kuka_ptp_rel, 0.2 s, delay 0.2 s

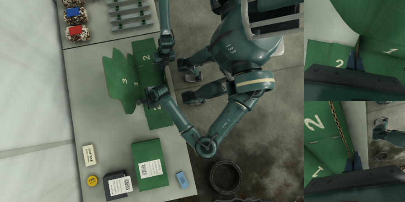R joints 98 23 -108 113 -91 58 -7, 377 7 860, 5 26 -96, -99 -10 -7, 3. L joints 85 48 -92 110 -113 79 -110, 495 197 872, 33 3 -94, 10 -100 0, 2. Torso joints 335. Base. Camera 480 335 1822, -2 -14 -99, -99 11 0

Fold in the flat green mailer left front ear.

R: GRIP(0.0)
L: PTP_REL {A1 -1.68, A2 1.52, A3 -1.47, A4 4.48, A5 -8.97, A6 -1.06, A7 4.78}
L: GRIP(0.0)
